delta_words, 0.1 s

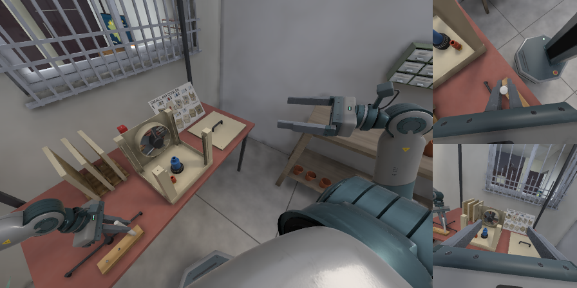R 233 268 408, -84 23 50, 49 -9 87, 128. L -361 645 163, 35 93 14, 39 -1 -92, 15. Base. Camera 774, 0 72 69, 100 0 0

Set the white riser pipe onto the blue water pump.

R right 0 tipaway 0 L up 20 tipaway 0 close 15 B500500500
